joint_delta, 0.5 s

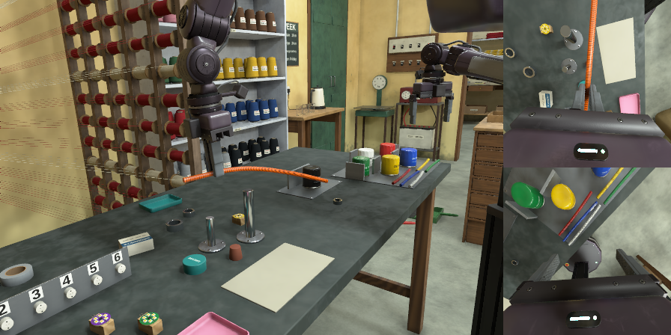R joints 0 -7 -8 105 -24 -108 32, 428 -113 221, 0 0 -100, 0 -100 0, 110. L joints 50 122 -116 96 -27 20 2, 50 615 209, 5 -9 -99, -91 -41 -1, 8. Torso joints 945. Base. Camera -656 637 397, 96 -13 -26, -14 -99 -4

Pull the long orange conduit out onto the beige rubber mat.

R501500500499500499500500 L550469298405634549375492 B500500500
